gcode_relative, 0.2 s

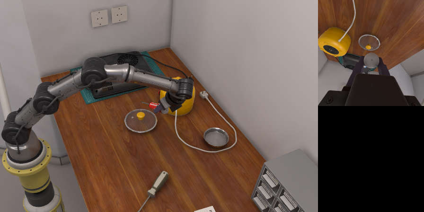R 513 -74 989, -6 56 -83, -97 -22 -8, 32. Camera 56 -957 1934, 33 65 -69, 90 -42 3

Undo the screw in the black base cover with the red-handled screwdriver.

G91 G1 X15.2 Y17.2 Z37.4 A-9.2 B-2.0 C9.0 S0.0
